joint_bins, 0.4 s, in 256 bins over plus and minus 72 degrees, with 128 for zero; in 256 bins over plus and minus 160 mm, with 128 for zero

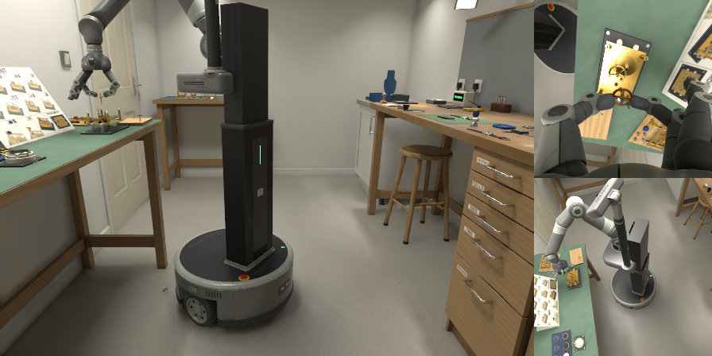R joints -19 28 28 111 -30 52 -3, 429 342 1027, 0 2 -100, 69 72 1, 22, tips 0 -24 158, 30 105 171, 0 21 160, -30 106 171. Torso joints 843. Base. Camera -1003 1206 1130, 53 -79 -30, -83 -55 0

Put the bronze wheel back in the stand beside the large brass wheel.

127 130 126 127 127 128 131 12 128 128 128 128 130 127 128 128 128 128 129 127 128 128 128 128
